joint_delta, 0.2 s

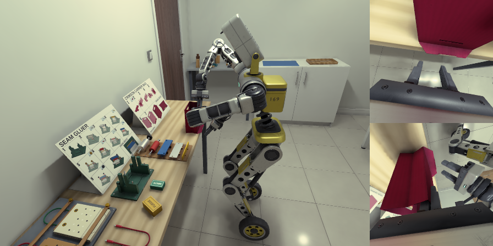R joints 132 36 -140 126 -55 26 150, 355 -64 135, 5 50 -86, -100 8 -1, 1. L joints 75 10 -117 130 -153 96 119, 299 1 -1, 58 -10 -81, -17 -99 0, 43. Torso joints 366. Base. Camera 194 1159 707, 19 -86 -48, -98 -17 -7

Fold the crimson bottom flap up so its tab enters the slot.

R486493498494499497499499 L499387446413481541596513 B500500500
